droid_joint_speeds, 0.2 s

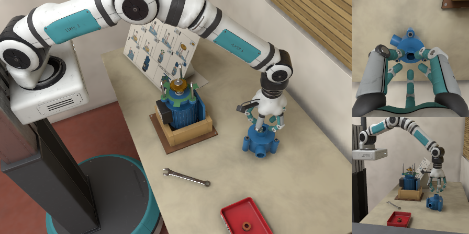R joints 26 63 65 0 52 -61, 671 -291 132, 0 0 -100, 82 57 0, 44, tips 0 -34 146, 27 -9 145, 16 23 145, -17 23 145, -27 -9 146. Torso joints 750. Base. Camera 230 -786 973, 17 60 -78, 93 -37 -8

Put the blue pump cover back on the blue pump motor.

[0.00, 0.01, 0.00, 0.00, -0.01, 0.00, 0.69, 0.000, 0.010, -0.001, 0.000, 0.000, 0.000, 0.000, 0.000, 0.000, 0.000, 0.000, 0.000, 0.000, 0.000, 0.000, 0.000, 0.000, 0.000, 0.00]
